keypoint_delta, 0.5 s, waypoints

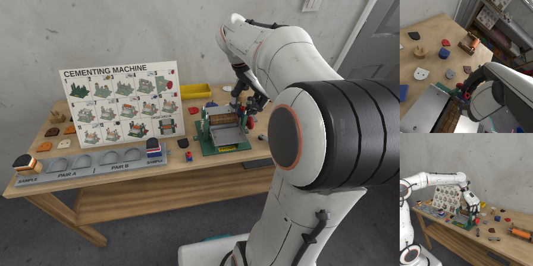R 161 458 571, -22 97 -3, 96 22 18, 34, tips 21 40 177, 34 94 178, 9 94 178, -14 57 94, -30 56 85. Base. Head -10 46. Camera 588, 0 72 70, 100 0 0

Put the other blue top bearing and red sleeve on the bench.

R471491496554518508548495506t500500500i499497500m500497499r500500500l500500500 B500500500 E501500
